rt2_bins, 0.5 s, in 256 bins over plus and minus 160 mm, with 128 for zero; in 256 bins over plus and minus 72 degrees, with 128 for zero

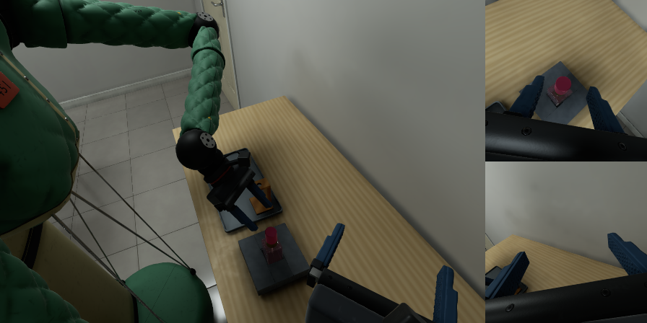R 606 -473 407, 79 58 -19, 60 -80 4, 110. L 523 -230 213, 43 -54 -72, -78 -62 0, 60. Camera 421 -564 739, 17 69 -70, 93 -34 -11

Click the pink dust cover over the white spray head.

0 128 128 128 128 128 128 0 111 149 182 128 128 128 115
